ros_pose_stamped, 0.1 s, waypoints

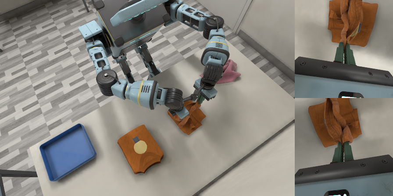R 668 -66 136, 13 22 -97, 99 0 13, 5. L 661 62 138, 15 -21 -97, -99 0 -15, 4. Base. Camera 867 -329 999, -40 17 -90, 52 85 -7
right_pose: {position: {x: 0.6675, y: -0.0659, z: 0.1360}, orientation: {x: -0.695, y: -0.707, z: -0.125, w: 0.032}}
right_gripper: {position: 0.0046}
left_pose: {position: {x: 0.6610, y: 0.0616, z: 0.1378}, orientation: {x: 0.694, y: -0.708, z: 0.128, w: 0.021}}
left_gripper: {position: 0.0044}
base: {forward: 0.0000, left: 0.0000, turn_left: 0.000}

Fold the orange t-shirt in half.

right_pose: {position: {x: 0.6251, y: -0.0668, z: 0.1578}, orientation: {x: -0.697, y: -0.707, z: -0.114, w: 0.043}}
right_gripper: {position: 0.0000}
left_pose: {position: {x: 0.6185, y: 0.0602, z: 0.1592}, orientation: {x: 0.695, y: -0.708, z: 0.123, w: 0.027}}
left_gripper: {position: 0.0000}
